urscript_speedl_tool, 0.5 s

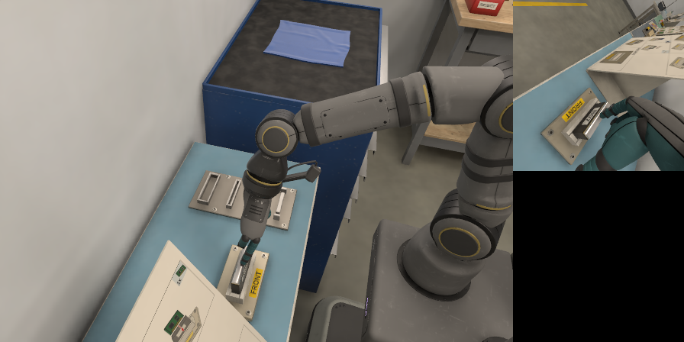R 12 569 379, -10 95 28, -28 25 -93, 61, tips 13 -10 103, 15 90 104, 6 36 62. Camera 662, 3 72 69, 100 -4 0

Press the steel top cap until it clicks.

speedl(in_tool([0.040, -0.062, -0.126, -0.40, -0.32, 0.10]), a=5)
rq_move(65)
set_thumb([0.000, 0.000, 0.000])
set_index([-0.003, -0.002, -0.001])
set_middle([0.000, 0.000, 0.000])
